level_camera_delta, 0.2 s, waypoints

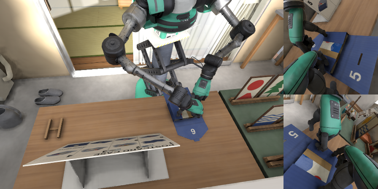R 248 661 394, 1 100 1, 98 -1 21, 65, tips 17 -8 123, 15 99 125, 6 44 74, -10 40 66, -21 39 60. L 295 675 500, 4 100 9, 43 -10 89, 30, tips 16 -16 107, 16 -78 107, 6 -44 74, -10 -40 66, -22 -39 60. Base. Camera 695, 1 79 61, 100 -2 0

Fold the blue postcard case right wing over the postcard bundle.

R498506500500501503496t501500500i501492501m500500500r500500500l500500500 L501492503500506499499t500500500i500500501m500500499r500500499l501500500 B500500500
